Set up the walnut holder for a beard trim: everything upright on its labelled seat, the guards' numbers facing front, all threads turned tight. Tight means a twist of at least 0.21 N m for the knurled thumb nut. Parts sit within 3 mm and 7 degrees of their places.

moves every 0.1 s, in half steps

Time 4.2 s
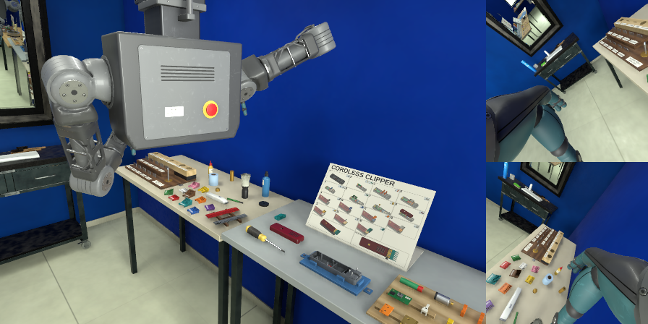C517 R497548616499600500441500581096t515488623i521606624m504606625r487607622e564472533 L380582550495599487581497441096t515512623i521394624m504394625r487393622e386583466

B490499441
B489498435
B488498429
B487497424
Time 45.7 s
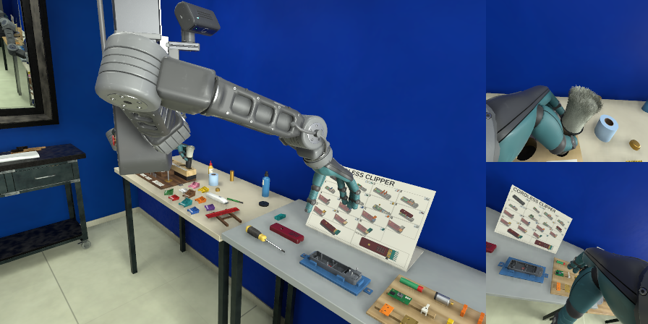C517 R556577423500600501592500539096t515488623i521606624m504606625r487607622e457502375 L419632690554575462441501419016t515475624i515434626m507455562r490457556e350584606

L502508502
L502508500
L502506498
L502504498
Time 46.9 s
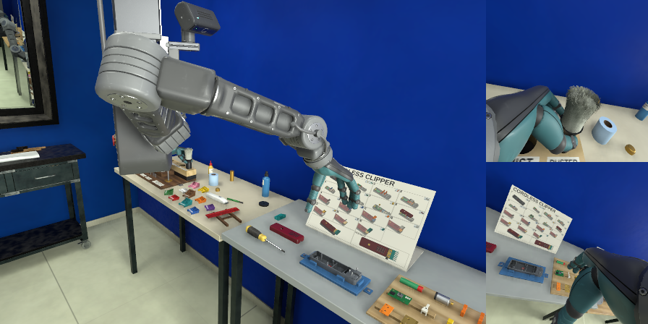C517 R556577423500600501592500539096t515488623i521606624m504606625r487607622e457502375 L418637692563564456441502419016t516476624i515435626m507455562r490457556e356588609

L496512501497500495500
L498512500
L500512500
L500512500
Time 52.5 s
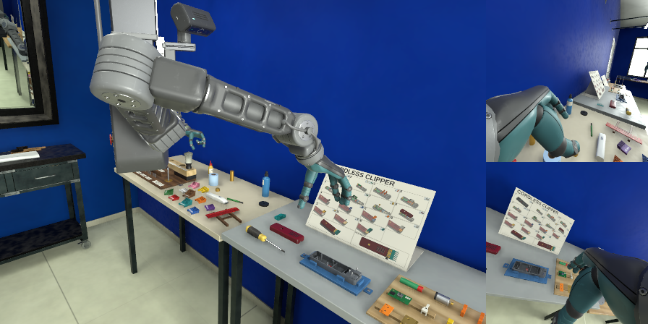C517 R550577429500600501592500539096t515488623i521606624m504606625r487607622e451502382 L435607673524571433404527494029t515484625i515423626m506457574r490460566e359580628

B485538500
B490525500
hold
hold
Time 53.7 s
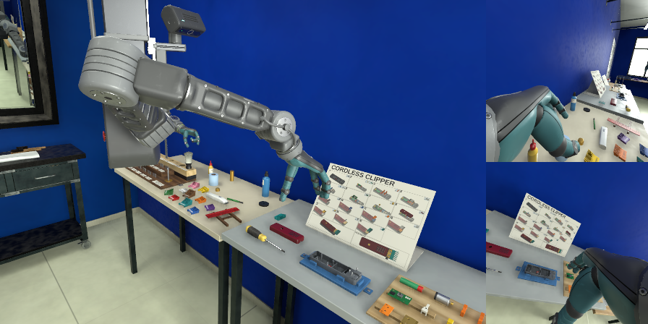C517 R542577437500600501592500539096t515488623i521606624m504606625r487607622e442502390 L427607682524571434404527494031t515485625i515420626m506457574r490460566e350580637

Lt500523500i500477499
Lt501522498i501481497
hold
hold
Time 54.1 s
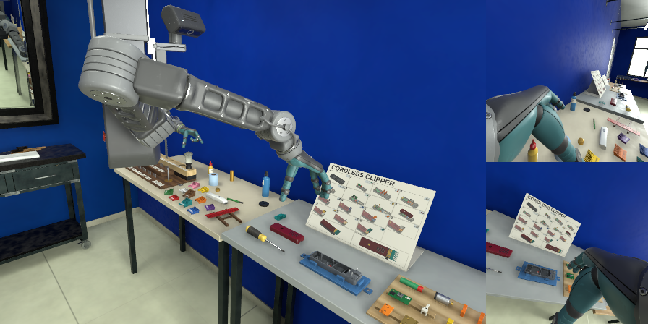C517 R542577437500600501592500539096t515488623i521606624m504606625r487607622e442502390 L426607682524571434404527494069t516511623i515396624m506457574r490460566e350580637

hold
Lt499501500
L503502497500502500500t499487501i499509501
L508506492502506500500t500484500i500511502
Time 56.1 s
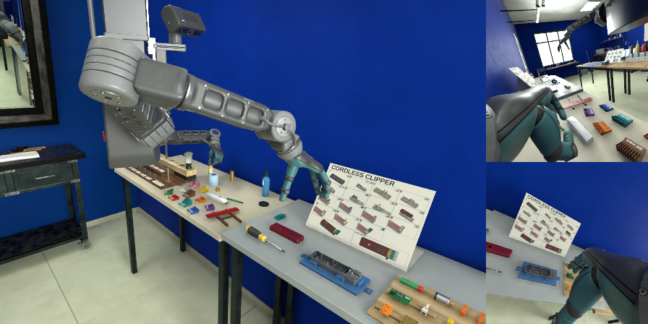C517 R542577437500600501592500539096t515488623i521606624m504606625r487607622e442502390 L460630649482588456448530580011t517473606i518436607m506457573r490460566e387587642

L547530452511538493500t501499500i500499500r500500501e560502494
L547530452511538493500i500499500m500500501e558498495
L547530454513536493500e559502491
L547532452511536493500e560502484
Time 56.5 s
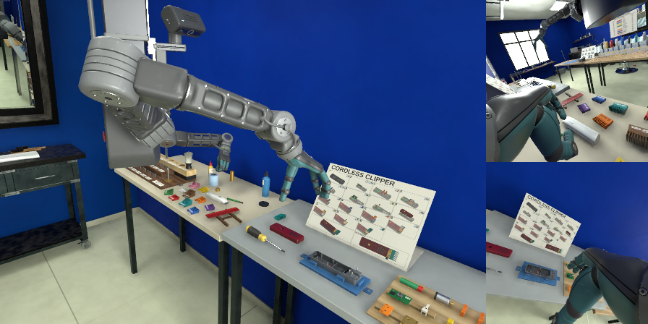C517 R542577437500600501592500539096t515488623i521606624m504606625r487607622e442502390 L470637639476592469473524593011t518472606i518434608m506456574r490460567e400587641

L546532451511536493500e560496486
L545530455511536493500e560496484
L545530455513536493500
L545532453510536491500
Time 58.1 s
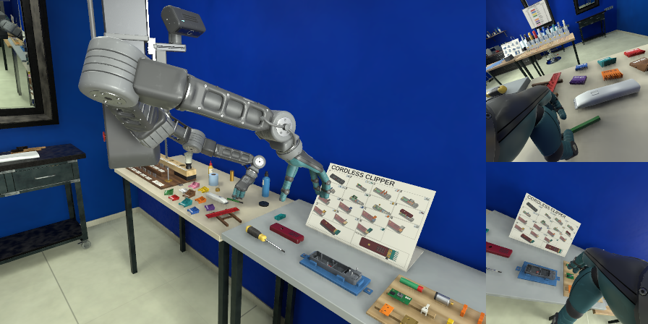C517 R542577437500600501592500539096t515488623i521606624m504606625r487607622e442502390 L497661612481598510549500587011t518472606i518434608m506457574r490460567e439587617

hold
L500502500500502500500
L502506500
L502510498500502498500
L502510500500502498500
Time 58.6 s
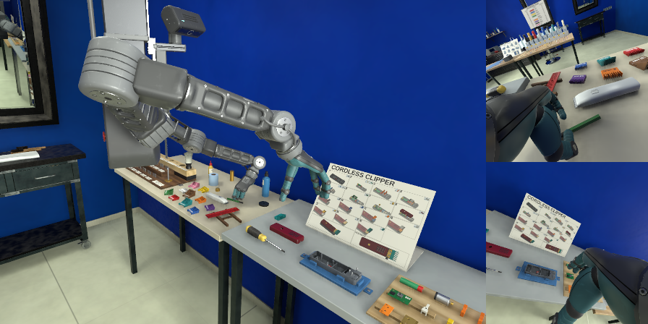C517 R542577437500600501592500539096t515488623i521606624m504606625r487607622e442502390 L498662612482598510550500587011t518472606i518434608m506457574r490460567e440587616

L500512500500502500500
L502512500
L502512500
L500512500
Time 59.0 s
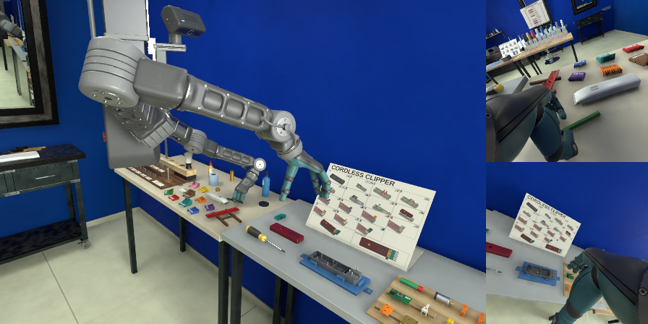C517 R542577437500600501592500539096t515488623i521606624m504606625r487607622e442502390 L498665611482598510551500586011t518472606i518434608m506457574r490460567e441587614

L500512500
L500512500
L500510500
L500510500
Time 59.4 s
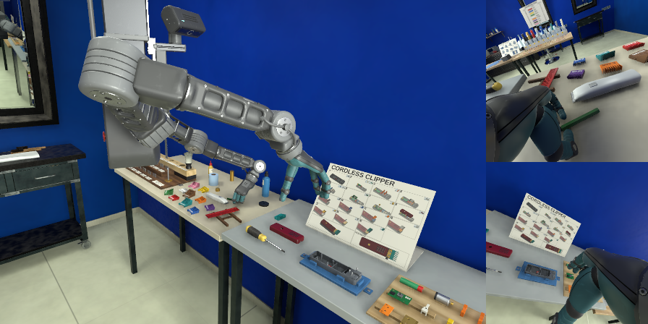C517 R542577437500600501592500539096t515488623i521606624m504606625r487607622e442502390 L498667612482598510551500586011t518472606i518434608m506457574r490460567e443586612

L500510500
L500500500t499500501
hold
hold
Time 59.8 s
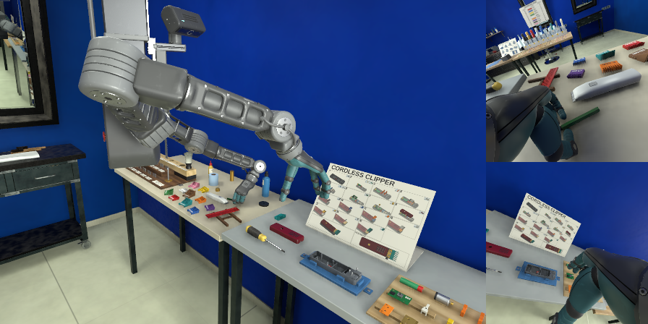C517 R542578437500600501592500539096t515488623i521606624m504606625r487607622e442502390 L498667612482598511551500586011t518471606i518434608m506457574r490460567e443586612

hold
Lt499501501
hold
Lt499496500i500505500
Lt500496500
Lt500496500i501505500
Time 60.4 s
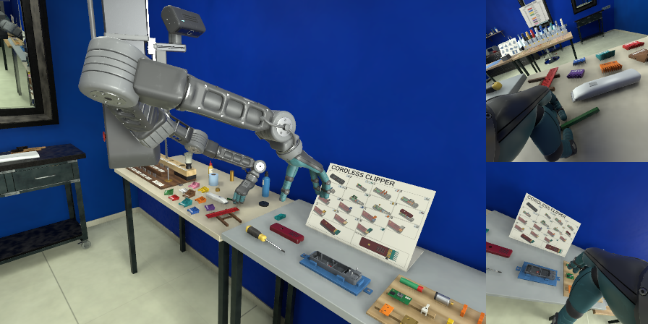C517 R542577437500600501592500539096t515488623i521606624m504606625r487607622e442502390 L498667612482598511551500586007t517469606i518437608m506457574r490460567e443586612

Li500505500
Li501505500
Lt500498500i501505500
Lt500497500i501505500
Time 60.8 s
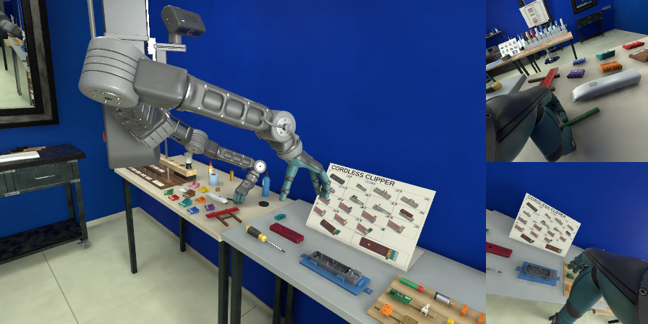C517 R542577437500600501592500539096t515488623i521606624m504606625r487607622e442502390 L498667612482598511551500586001t518466606i519443608m506457574r490460567e443586612

Lt500497500i500505500
L498502500t500501500i500501499r500500499
L498504500t500498499i500503498m500500498r500500498
Lt501497498m500500497r500500497
Lm500500497r500500497
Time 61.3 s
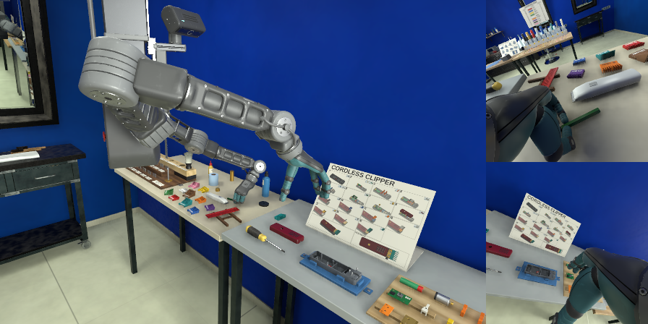C517 R542577437500600501592500539096t515488623i521606624m504606625r487607622e442502390 L498667612482598510551500586000t518465606i519445608m506456572r490460565e443586612

Li501504499m500500497r500500497
Lt500497499m500500497r500500497
Lm500500497r500500497
L500498500
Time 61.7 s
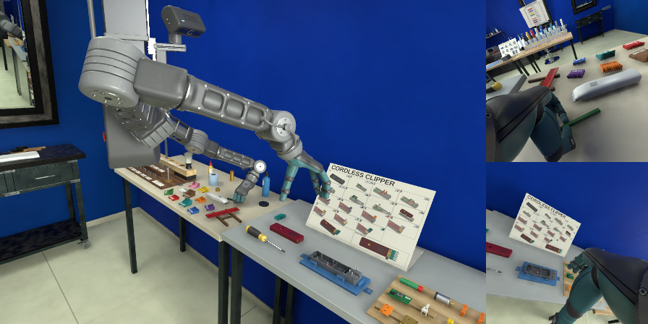C517 R542577437500600501592500539096t515488623i521606624m504606625r487607622e442502390 L498667611482598510551500586000t518465606i519445608m506456569r490460561e443586612

L498496500m500499498r500499498
L498488500t500496499i500504498
L500480500t500495498i500504498m500500498r500499499
L500472502500498498500t500497499i500503499
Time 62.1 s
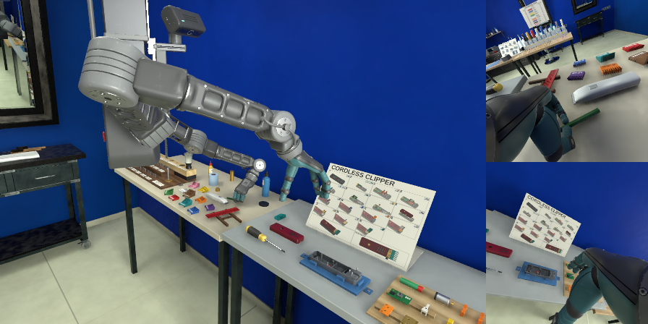C517 R542577437500600501592500539096t515488623i521606624m504606625r487607622e442502390 L498665612482598511551500586000t517465606i519446608m506456566r490459559e441587614

L500470508497494495500i500502499m500501500
L498468517493488489500m500500501r500500501
L498468527492480481500m500500502
L497470531489474478500
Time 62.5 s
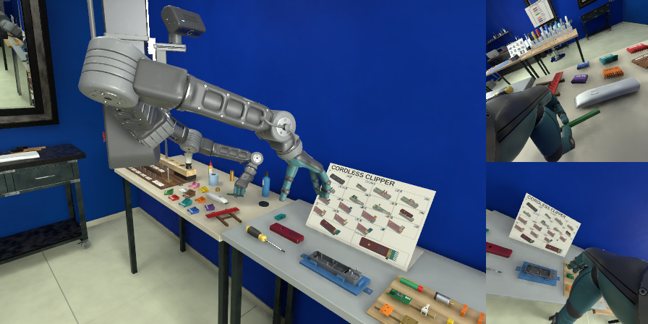C517 R542577437500600501592500539096t515488623i521606624m504606625r487607622e442502390 L498658614489599506543499590000t517465606i519446608m506456567r490458559e433588622

L496470536488472476500
L498470535488472476500
L498470535488472476500
L498472535488472476500
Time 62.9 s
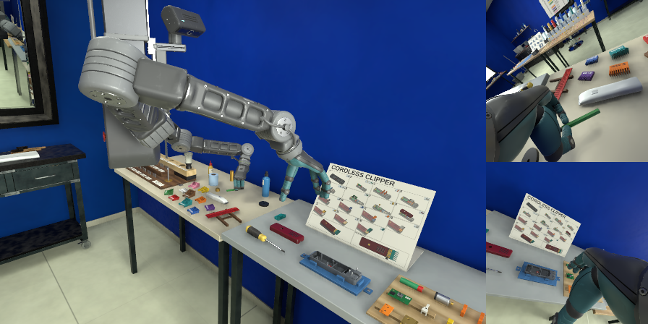C517 R542577437500600501592500539096t515488623i521606624m504606625r487607622e442502390 L498652622506600497524501597000t517465606i519446608m506456568r490458559e419590631

L498472535488472474500
L498472535488472474500
L497472533488472476500
L497470533488472476500
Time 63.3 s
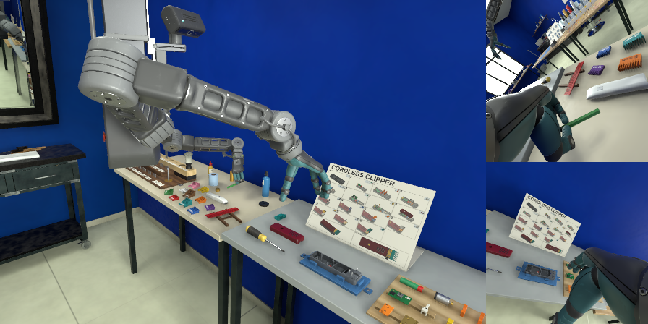C517 R542577437500600501592500539096t515488623i521606624m504606625r487607622e442502390 L498646629525597492505507600000t517465606i519446608m506456568r490458559e406592636

L497470533488472474500
L497472533488472474500
L497474533490472474500
L493472534490474476500
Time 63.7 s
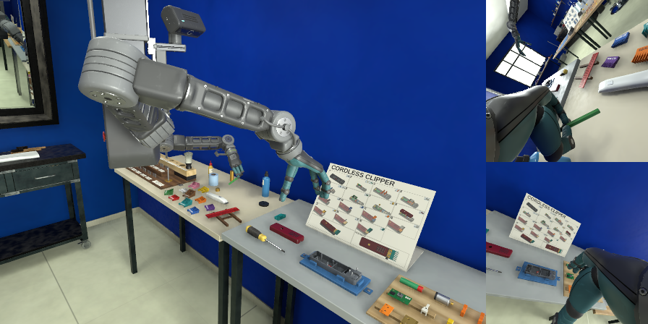C517 R542577437500600501592500539096t515488623i521606624m504606625r487607622e442502390 L499639636544589491487516598000t517465606i519446608m506456568r490458559e394593637

L482470539493474479500e436496506
L465466543498472484500
L442462552504472491500
L427460556509472494500i501503498r500500501
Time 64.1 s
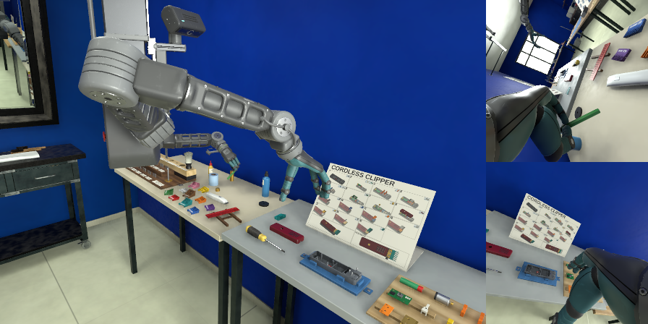C517 R542577437500600501592500539096t515488623i521606624m504606625r487607622e442502390 L492632645555584499470520593000t517465606i519446608m506456568r490458559e378591639

L419460559511472495500
L417460558512472497500
L419458557512472497500
L419458559512472497500i500504498
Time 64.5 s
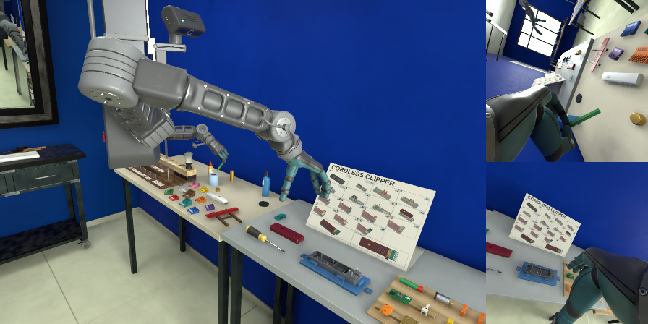C517 R542577437500600501592500539096t515488623i521606624m504606625r487607622e442502390 L475623658555581518452514587000t517465606i519446608m506456568r490458560e357581640

L419458559512474497500t500496499m500500499r500500499
L417460560512472497500i501505497m500500498r500500498
L419460559512472497500t500495498m500499497r500499497
L417460560512472497500
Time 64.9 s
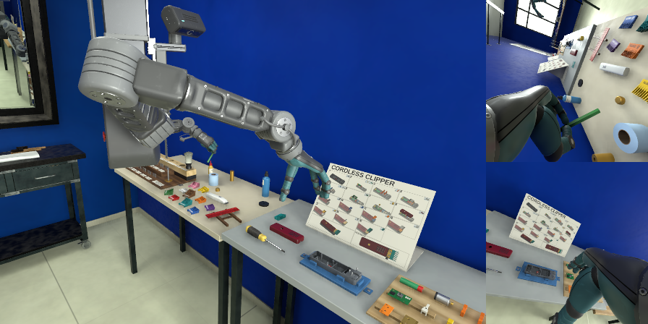C517 R542577437500600501592500539096t515488623i521606624m504606625r487607622e442502390 L458614672552578535436508576000t517464606i519446608m506456566r490458558e342579632

L420458561512472497500m500499498r500499498
L420458561512472499500i501506496m500500498
L420458561512472499500
L420460561512472497500e469502462
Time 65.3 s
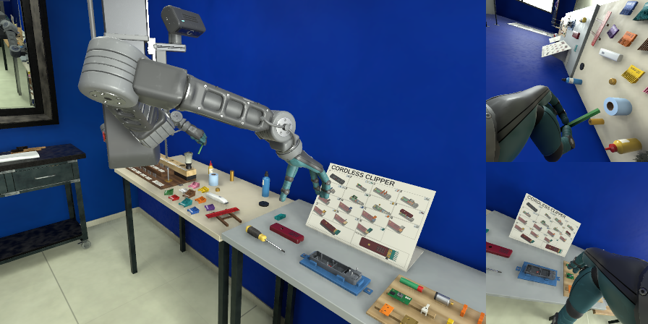C517 R542577437500600501592500539096t515488623i521606624m504606625r487607622e442502390 L441605685544574551422503563000t517464606i519446608m506455563r490457556e334581622

L420466561512470497500e473502463
L418474562512470497500e477504464
L416486564512470497500t501497498i501504497e482508465
L416504564512472497500i501504498m500500501e486512466
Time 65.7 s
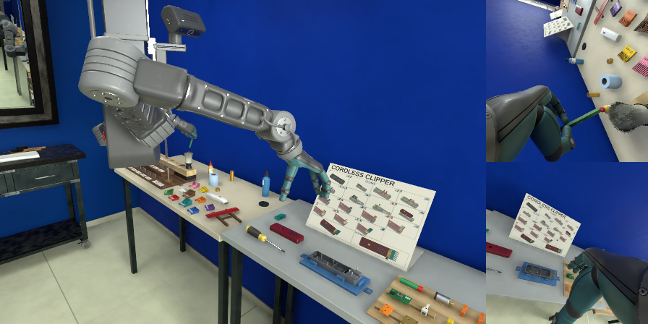C517 R542577437500600501592500539096t515488623i521606624m504606625r487607622e442502390 L423600699534568565411501545000t517464606i519446608m506455563r490457556e329582615

L420522561514472499500t500498499i500503498m500500502r500501502
L427542556512472499500m500501503r500501503
L432560552510474498500m500501503
L437574549510478498500t500497499m500500502
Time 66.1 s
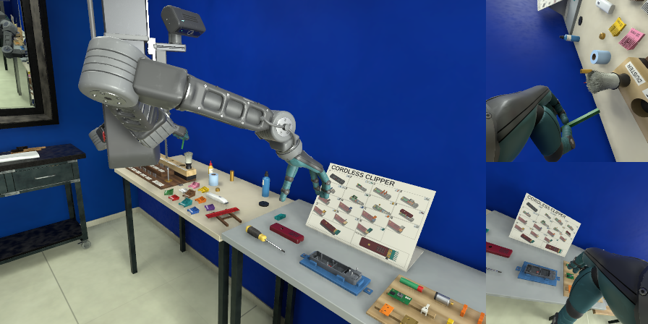C517 R542577437500600501592500539096t515488623i521606624m504606625r487607622e442502390 L407607712521562576404500527000t517465606i519446608m506456566r490458559e328586609

L439582547510480498500
L444580542510480498500m500500501
L454574533508482498500i501504498
L467562524504488501500t500496499e515518493
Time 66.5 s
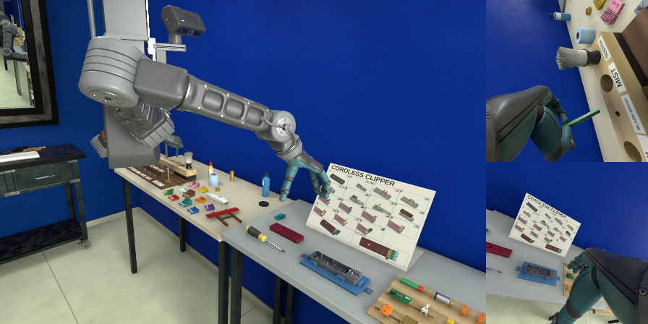C517 R542577437500600501592500539096t515488623i521606624m504606625r487607622e442502390 L395623721511557582401500514000t517465606i519446608m506456567r490458559e332593604

L483544514502494502500t500497499m500499499r500500499e508510498
L493522506t500498499i500503498m500499500r500501500
L498508500
L500502500m500500501r500500501
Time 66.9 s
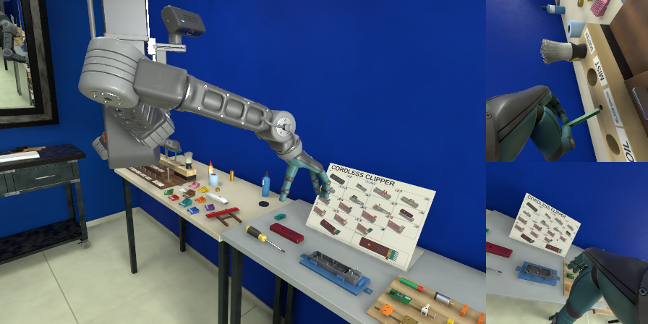C517 R542577437500600501592500539096t515488623i521606624m504606625r487607622e442502390 L392629722509556582401500511000t517465606i519446608m506456567r490459559e333595604

hold
hold
L502502500
L504506499498498500500
L506508499497498503500
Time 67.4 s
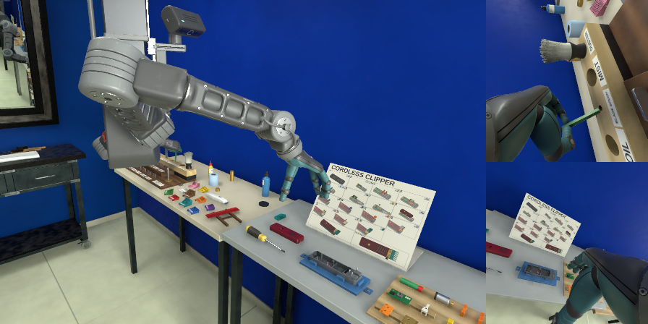C517 R542577437500600501592500539096t515488623i521606624m504606625r487607622e442502390 L393630722508556582401499511000t517465606i519446608m506456567r490458560e334595604

L506508501497500503500
L505506505
L506506507
L508506506
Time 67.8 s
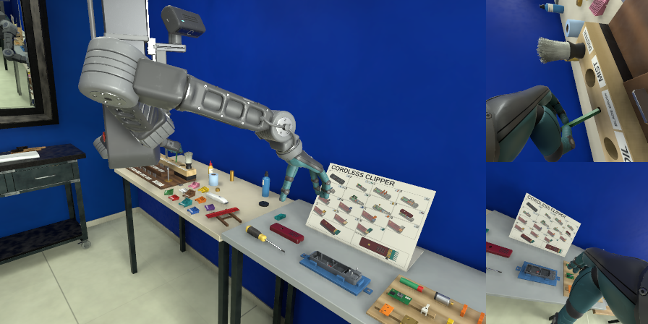C517 R542577437500600501592500539096t515488623i521606624m504606625r487607622e442502390 L394632723508558581401498511000t517465606i519446608m506456567r490458560e334594606

L508506506
L506506507
L503504503504500499500
L499502496511498495500
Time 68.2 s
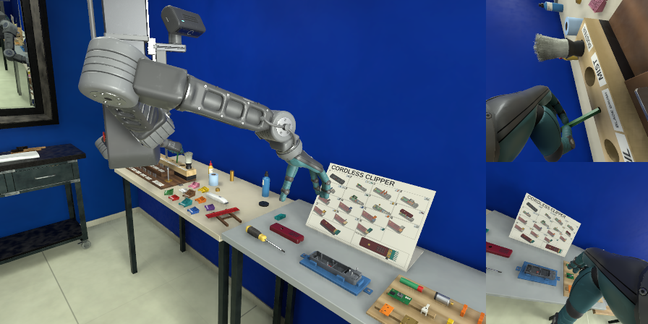C517 R542577437500600501592500539096t515488623i521606624m504606625r487607622e442502390 L395633724508557582401499511000t517465606i519446608m506456567r490458560e335595607

L496500491519498492500
L497502486521500493500
L499502488521500495500
L501502487522500497500
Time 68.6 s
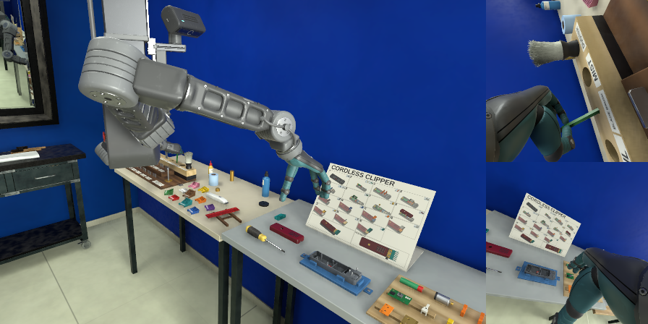C517 R542577437500600501592500539096t515488623i521606624m504606625r487607622e442502390 L395633722510545589401502510000t517465606i519446608m506456567r490458560e339601599

L499502488522500497500
L499504486522500499500
L499506488520500499500
L499506488520500498500
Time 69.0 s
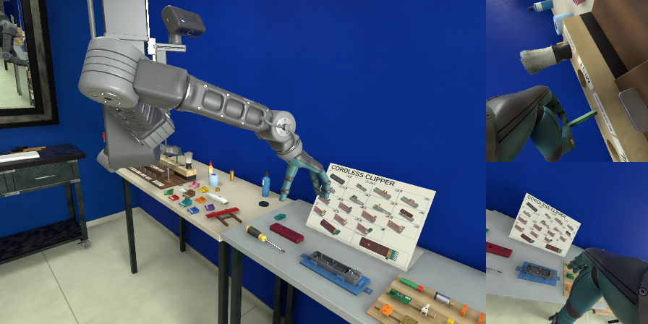C517 R542577437500600501592500539096t515488623i521606624m504606625r487607622e442502390 L394633720510531595401501510000t517465606i519446608m506456567r490458560e344608592

L500506490518500498500
L500508490514500499500
L498510492511500502500
L499510496
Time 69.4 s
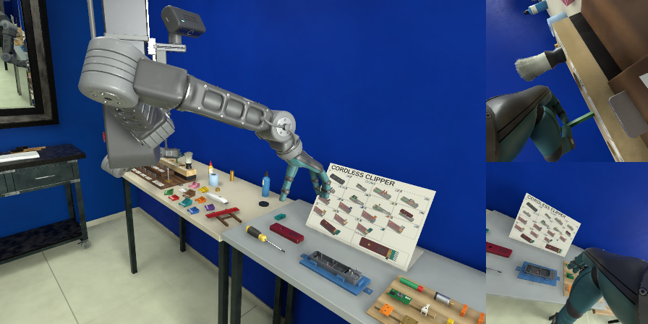C517 R542577437500600501592500539096t515488623i521606624m504606625r487607622e442502390 L394634718510520597401501510000t517465606i519446608m506456567r490458560e351612587

L500512498
L500510500
L500510500498500502500
L500512500497500503500
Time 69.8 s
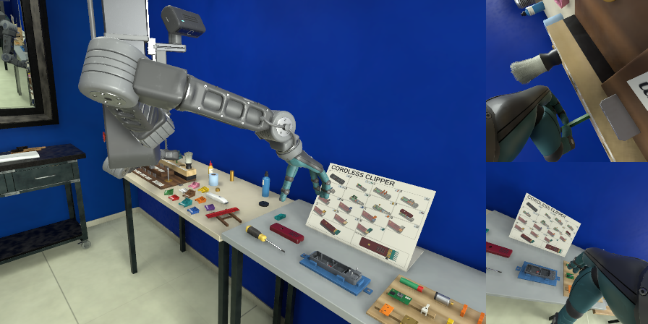C517 R542577437500600501592500539096t515488623i521606624m504606625r487607622e442502390 L394636718510520597401500510000t517465606i519446608m506456567r490458560e352613587

L500512500
L500512500498500500500e495496503
L500512500498500502500e493496504
L498512500497500503500e497496503
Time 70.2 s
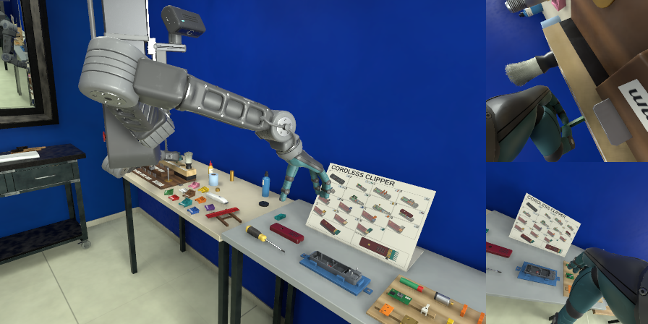C517 R542577437500600501592500539096t515488623i521606624m504606625r487607622e442502390 L394639718510522597401499510000t517465606i519446608m506456567r490458560e351612587

L500510500e500500502
hold
hold
Lt501497499
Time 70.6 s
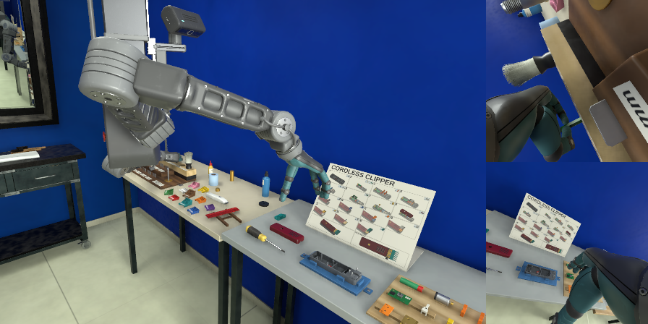C517 R542577437500600501592500539096t515488623i521606624m504606625r487607622e442502390 L394640718510523597401498510000t517465606i519446608m506456567r490458560e351612588

Lt501496499i501504498
Lt501498499i501502499
Lt500500499i500501500
L500500500t500502500i499498500
Lt500504501i499496500
